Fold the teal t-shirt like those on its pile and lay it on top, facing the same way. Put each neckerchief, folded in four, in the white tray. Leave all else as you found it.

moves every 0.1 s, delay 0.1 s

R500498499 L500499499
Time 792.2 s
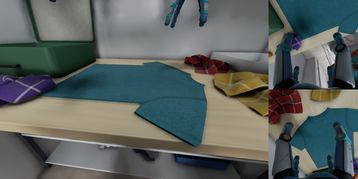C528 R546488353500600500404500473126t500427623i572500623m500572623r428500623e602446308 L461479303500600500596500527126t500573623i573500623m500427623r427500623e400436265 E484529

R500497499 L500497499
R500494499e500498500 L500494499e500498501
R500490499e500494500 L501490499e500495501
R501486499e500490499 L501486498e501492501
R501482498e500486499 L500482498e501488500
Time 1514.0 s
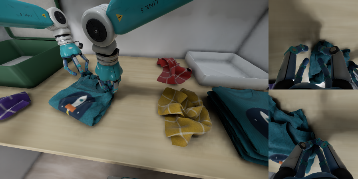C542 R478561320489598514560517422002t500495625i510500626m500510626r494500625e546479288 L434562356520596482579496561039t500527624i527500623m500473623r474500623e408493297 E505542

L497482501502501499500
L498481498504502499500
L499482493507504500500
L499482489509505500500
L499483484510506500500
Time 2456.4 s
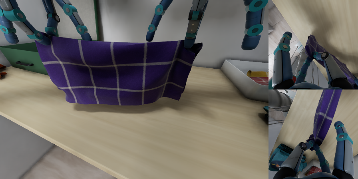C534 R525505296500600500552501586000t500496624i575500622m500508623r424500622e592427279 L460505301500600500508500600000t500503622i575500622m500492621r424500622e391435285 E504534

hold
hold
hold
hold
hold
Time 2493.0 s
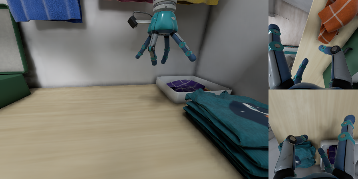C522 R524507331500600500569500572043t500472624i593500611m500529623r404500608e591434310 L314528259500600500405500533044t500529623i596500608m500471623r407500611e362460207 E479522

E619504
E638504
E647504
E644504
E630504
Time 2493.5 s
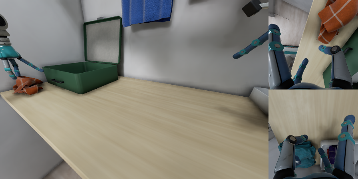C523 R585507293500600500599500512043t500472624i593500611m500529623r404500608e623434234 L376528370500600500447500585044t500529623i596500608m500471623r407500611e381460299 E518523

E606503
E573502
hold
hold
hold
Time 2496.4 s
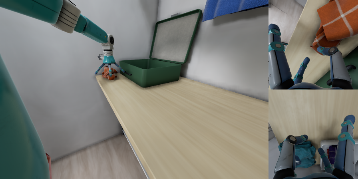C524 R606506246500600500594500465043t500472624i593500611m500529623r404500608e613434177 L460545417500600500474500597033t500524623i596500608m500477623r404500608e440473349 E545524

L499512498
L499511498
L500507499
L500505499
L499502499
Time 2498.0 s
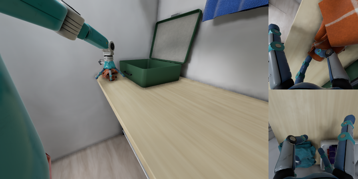C524 R606506246500600500594500465043t500472624i593500611m500529623r404500608e613434177 L460553417500600500474500597014t500514624i596500608m500486624r404500608e442479349 E545524

L499499501t500494499m500507499
Lt500494499m500507499
L499499500t500495500
L499499501t500495500m500506500
Lt500495500m500508502
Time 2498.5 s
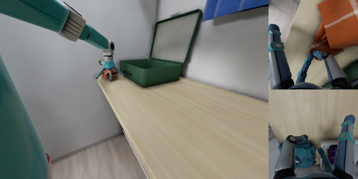C524 R606506246500600500594500465043t500472624i593500611m500529623r404500608e613434177 L459553417500600500474500597001t500507624i596500608m500492624r404500608e443480349 E545524

Lt500494499m500509500
Lm500507498
Lt500485491i498500502m500525486r502500502
Lt500474481i496500504m500540471r504500503
Lt500468473i495500504m500548456r505500504
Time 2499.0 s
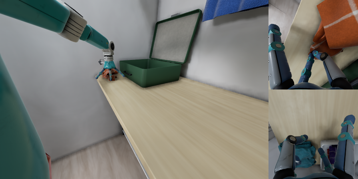C524 R606506246500600500594500465043t500472624i593500611m500529623r404500608e613434177 L459553417500600500474500597000t500507625i596500609m500496627r405500609e444480349 E545524

Li495500504m500546456r505500504
Li495500504m500545457r505500504
Li495500504m500544458r505500504
Lt500468474i494500504r506500504
L499495503502500500500i494500504m500544458r506500504
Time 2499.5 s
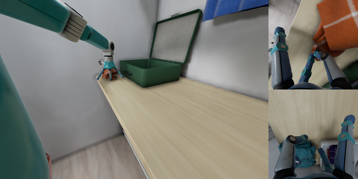C524 R606506246500600500594500465043t500472624i593500611m500529623r404500608e613434177 L459553418500600501474499597000t500506624i588500615m500499626r412500615e444480349 E545524

Li495500503r506500503
Li494500503r506500503
Lr506500503
Li496500502r505500503
Li495500502r504500502
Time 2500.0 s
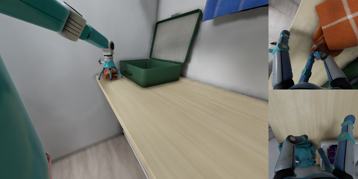C524 R606506246500600500594500465043t500472624i593500611m500529623r404500608e613434177 L459552419499600502474498597000t500506624i580500620m500498626r421500620e444480349 E545524

hold
L500498499r502500501
L500495498
L499492496499500499500
L499487494
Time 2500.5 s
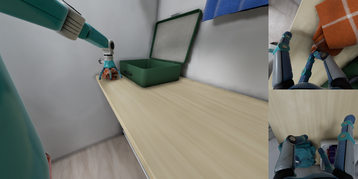C524 R606506246500600500594500465043t500472624i593500611m500529623r404500608e613434177 L459551418500600502474498597000t500506624i576500621m500498626r424500622e443479349 E545524

L500483493498500500500
L500479492
L501477491
L501477491499501499500
L501477491499502499500
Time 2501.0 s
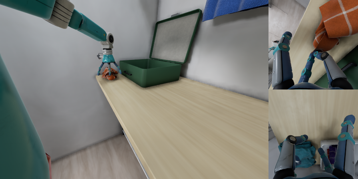C524 R606506246500600500594500465043t500472624i593500611m500529623r404500608e613434177 L459541414500600500475500597000t500506624i576500621m500498626r425500622e436469349 E545524

L502478492
L502479493500501500500
L501483494
L500488496499501500500
L500493498
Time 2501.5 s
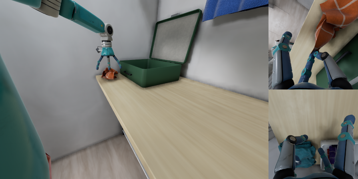C524 R606506246500600500594500465043t500472624i593500611m500529623r404500608e613434177 L460531411500600500477500597000t500506624i576500621m500498626r425500622e430462347 E545524

hold
hold
hold
Lt500469475
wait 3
L502494495501501500500
L505489490501502500500
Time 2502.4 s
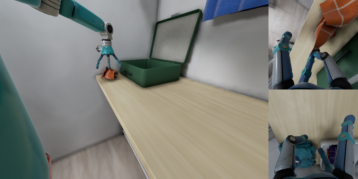C524 R606506246500600500594500465043t500472624i593500611m500529623r404500608e613434177 L461530410500600499478501597000t500506624i576500621m500498626r425500622e430461347 E545524

L508483484500503500500
L511479480500504500500
L514476478500504500500
L515474476499505500500
L516473476499505500500
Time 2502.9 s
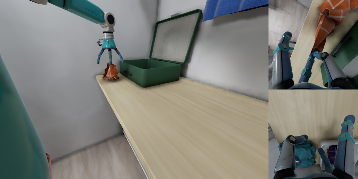C524 R606506246500600500594500465043t500472624i593500611m500529623r404500608e613434177 L467520401500600500484500599000t500506624i576500621m500498626r425500622e424455344 E545524

L516473476500505499500
L517472477500505499500
L517472477500505500500
L517472477501506500500
L517472478503506498500
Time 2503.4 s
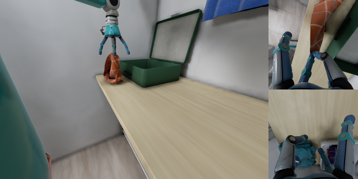C524 R606506246500600500594500465043t500472624i593500611m500529623r404500608e613434177 L476506388500600500494500600000t500506624i576500621m500498626r425500622e420449341 E545524

L517471480506506497500
L518470481507507497500e496488494
L519470481507508497500
L520470482507507497500
L521471483507507497500
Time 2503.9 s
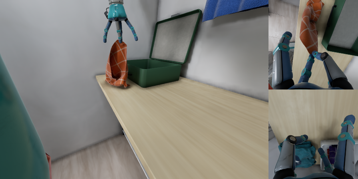C524 R606506246500600500594500465043t500472624i593500611m500529623r404500608e613434177 L486490377506599512507488599000t500505624i576500621m500497626r425500622e418443338 E545524

L522471483508507497500
L522472482508508497500
L521473482507508497500
L521474481506507497500
L522474480506507496500
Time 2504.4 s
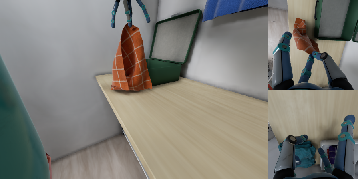C524 R606506246500600500594500465043t500472624i593500611m500529623r404500608e613434177 L498475368515596524519473594000t500504624i576500621m500497627r425500622e421439337 E545524

L523474479506507496500
L523474478505507497500e512487497
L523474478505507497500
L523474478505507496500
L523476477505507496500m500546457
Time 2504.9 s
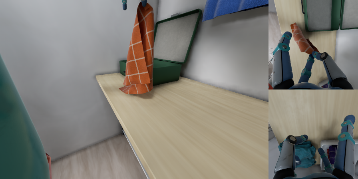C524 R606506246500600500594500465043t500472624i593500611m500529623r404500608e613434177 L511461357524592532529462588000t500504624i576500621m500497627r425500622e428432337 E545524

L524478477505507497500
L525480476505507497500
L525482475505507496500
L524486475505507496500
L524490475504507497500
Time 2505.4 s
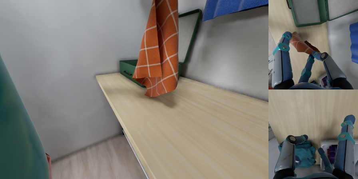C524 R606506246500600500594500465043t500472624i593500611m500529623r404500608e613434177 L525451344535587536537452579000t500504623i576500621m500497627r425500622e437427335 E545524

L524493474502508498500e519490495
L525494474501508499500
L525495473501508499500
L525495472501508498500
L525495471501508499500
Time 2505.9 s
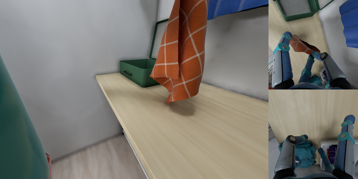C524 R606506246500600500594500465043t500472624i593500611m500529623r404500608e613434177 L539448330542584533547448571000t500504623i576500621m500497627r425500622e449422333 E545524

L525496472501508499500
L524497473501507499500
L521497476501506499500
L516497481500505499500
L511498486500504499500
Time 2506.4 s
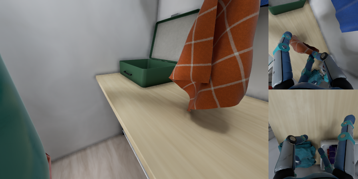C524 R606506246500600500594500465043t500472624i593500611m500529623r404500608e613434177 L552447315548583529555446564000t500504623i576500621m500497627r425500622e461420329 E545524

L505499493
L501499497
hold
hold
E499499
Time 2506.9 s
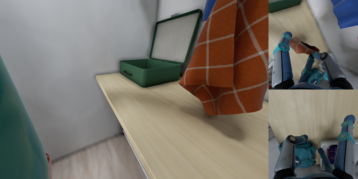C524 R606506246500600500594500465043t500472624i593500611m500529623r404500608e613434177 L555447313549583527556446563000t500504623i576500621m500497627r425500622e465419328 E545524

E484493
E455481
E422466
E397456
E389452
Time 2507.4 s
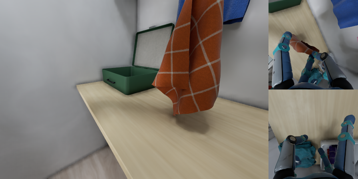C519 R599508268500600500599500486043t500472624i593500611m500529623r404500608e621436201 L535449322542583537541446573000t500504623i576500621m500497627r425500622e444422318 E533519

E401457
E431470
hold
hold
hold
